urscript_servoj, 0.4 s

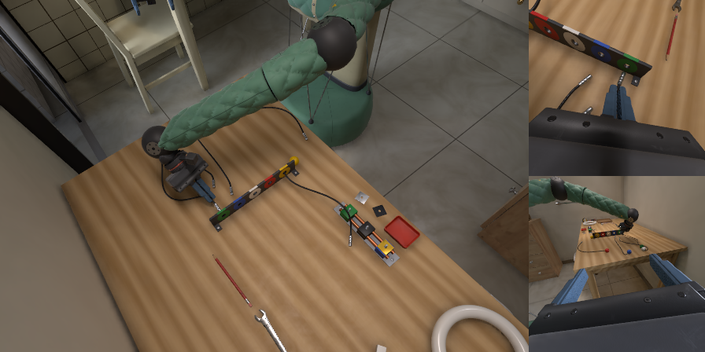R joints 33 68 -28 123 -53 36 -59, 681 -248 948, 35 92 -15, 93 -32 18, 110. L joints 102 28 -124 65 -100 98 132, 972 402 789, -9 68 -73, 99 14 0, 4. Torso joints 477. Camera 1080 892 1642, -27 -43 -86, -74 66 -10
servoj([0.5777, 1.1856, -0.4899, 2.1402, -0.9178, 0.6313, -1.0304]) # right
rq_move(0) # right
servoj([1.7832, 0.4898, -2.1671, 1.1408, -1.7513, 1.7034, 2.2990]) # left
rq_move(246) # left
set_torso([0.477])

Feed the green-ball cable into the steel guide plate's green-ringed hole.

servoj([1.7768, 0.4445, -2.2175, 1.1195, -1.7996, 1.7548, 2.3103]) # left
rq_move(255) # left
